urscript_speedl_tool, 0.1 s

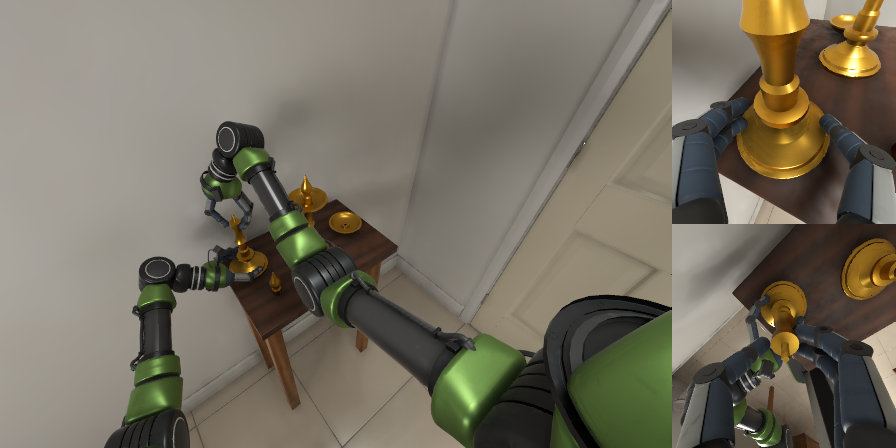R -268 495 555, 2 100 0, 100 -2 8, 28, tips 0 -24 145, 12 22 146, -12 22 147. L -269 649 548, 41 46 79, 85 11 -51, 79, tips 0 49 145, 12 -46 147, -12 -49 146. Base. Camera 1478, 0 67 74, 100 0 0

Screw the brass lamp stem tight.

speedl(in_tool([-0.004, -0.003, -0.004, 0.02, -0.02, -1.13]), a=5) # right
rq_move(197) # right
set_thumb([0.000, 0.014, 0.005]) # right
set_index([0.000, -0.021, 0.000]) # right
set_middle([0.000, -0.027, 0.000]) # right
speedl(in_tool([0.000, 0.000, 0.000, 0.00, 0.00, 0.00]), a=5) # left
rq_move(96) # left
set_thumb([0.000, 0.000, 0.000]) # left
set_index([0.000, 0.000, 0.000]) # left
set_middle([0.000, 0.000, 0.000]) # left
set_base([0.000, 0.000, 0.00])
